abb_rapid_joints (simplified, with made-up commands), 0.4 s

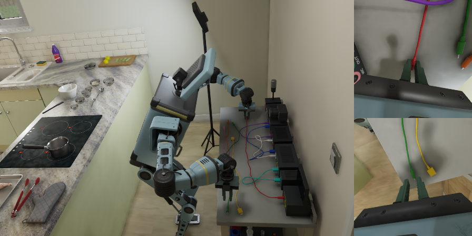R joints 108 89 -85 125 81 -91 131, 365 -457 74, -2 -13 -99, 100 -9 -1, 20. L joints 114 57 -99 103 79 -85 132, 500 351 21, 1 15 -99, -100 9 1, 11. Torso joints 396. Base. Camera 412 -1521 1239, -19 83 -53, 98 14 -13
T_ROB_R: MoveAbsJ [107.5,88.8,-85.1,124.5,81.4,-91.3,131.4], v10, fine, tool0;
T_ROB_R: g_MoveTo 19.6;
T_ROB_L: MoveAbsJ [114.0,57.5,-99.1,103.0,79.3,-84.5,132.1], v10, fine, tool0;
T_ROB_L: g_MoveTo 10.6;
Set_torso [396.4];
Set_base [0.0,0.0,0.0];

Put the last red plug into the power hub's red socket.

T_ROB_R: MoveAbsJ [107.4,88.7,-85.2,124.4,81.3,-91.1,131.3], v10, fine, tool0;
T_ROB_L: MoveAbsJ [120.5,54.8,-97.9,105.1,83.6,-89.3,124.9], v200, fine, tool0;
T_ROB_L: g_MoveTo 0.0;
Set_base [-0.2,0.0,0.0];
